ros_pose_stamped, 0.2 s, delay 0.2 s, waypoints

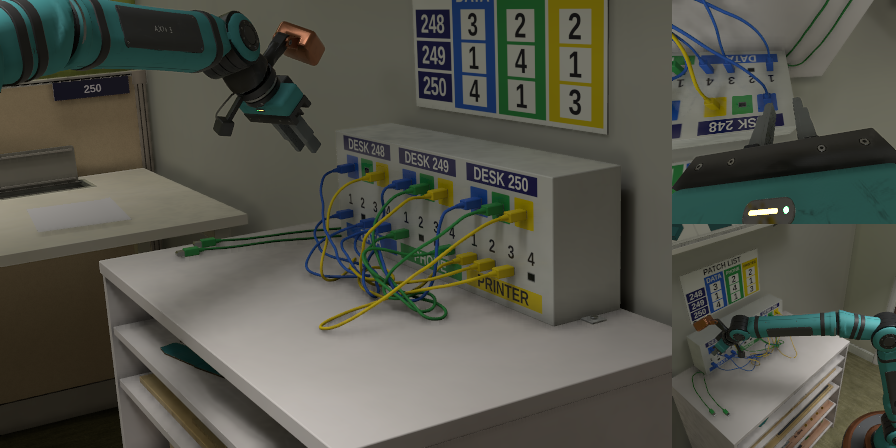R 897 232 182, 65 -1 -76, 0 100 -1, 25. Camera -193 -963 436, 67 70 -24, 71 -70 -6
pose: {position: {x: 0.8971, y: 0.2317, z: 0.1818}, orientation: {x: 0.001, y: 0.938, z: -0.003, w: 0.348}}
gripper: {position: 0.0255}

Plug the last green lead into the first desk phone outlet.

pose: {position: {x: 0.8793, y: 0.2692, z: 0.1753}, orientation: {x: -0.300, y: 0.890, z: 0.109, w: 0.327}}
